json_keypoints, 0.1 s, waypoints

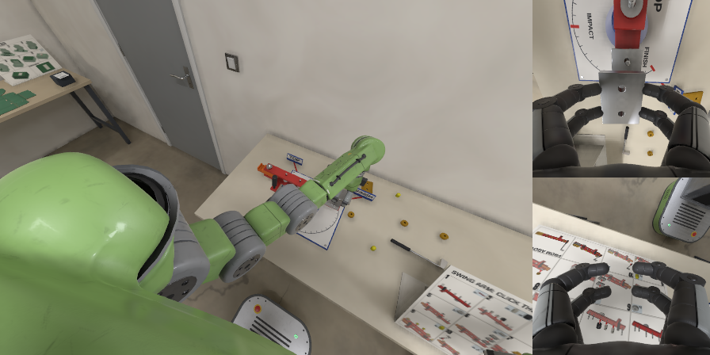R 327 -513 194, 0 0 -100, -32 95 1, 28, tips 18 -22 130, 18 22 130, -18 22 130, -18 -22 130. L 614 -10 198, -2 0 -100, 100 -1 -2, 50, tips 19 33 137, 18 -32 134, -18 -32 134, -18 33 134. Base. Camera 100 35 867, 52 31 -79, 51 -86 0
{"right": {"points": [327.2, -513.8, 314.0, 334.6, -536.1, 193.9, 319.1, -490.4, 194.2], "thumb": [18.4, -22.3, 130.3], "index": [18.4, 21.9, 130.4], "middle": [-18.4, 21.6, 130.3], "ring": [-18.4, -22.1, 130.4]}, "left": {"points": [616.2, -9.8, 317.9, 649.1, -10.3, 197.4, 579.6, -9.4, 198.5], "thumb": [18.7, 33.1, 136.5], "index": [18.4, -32.5, 133.8], "middle": [-18.4, -32.4, 133.7], "ring": [-18.4, 33.2, 133.9]}, "base": [0.0, 0.0, 0.000]}

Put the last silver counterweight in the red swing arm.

{"right": {"points": [326.5, -513.6, 314.7, 334.1, -536.4, 194.6, 318.3, -489.8, 194.8], "index": [18.4, 22.5, 130.5], "middle": [-18.4, 21.6, 130.8], "ring": [-18.4, -22.4, 130.8]}, "left": {"points": [622.0, -10.0, 314.4, 649.6, -10.3, 194.4, 594.7, -10.1, 194.3], "thumb": [18.6, 15.2, 129.7], "index": [18.4, -7.6, 123.7], "middle": [-18.4, -7.8, 124.7], "ring": [-18.4, 7.2, 123.8]}, "base": [0.2, 0.0, 0.000]}
